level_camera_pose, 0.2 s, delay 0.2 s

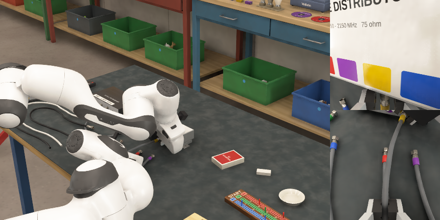R -168 932 1572, 41 60 68, 85 0 -52, 6. L -48 930 1692, -12 88 46, 58 44 -69, 21. Camera 968, -1 44 90, 100 3 0
R458733643541560568585500448006 L488733673488588546558544431021

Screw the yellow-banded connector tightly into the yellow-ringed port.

R458733643541560568585500448004 L488733674503596529563521425020
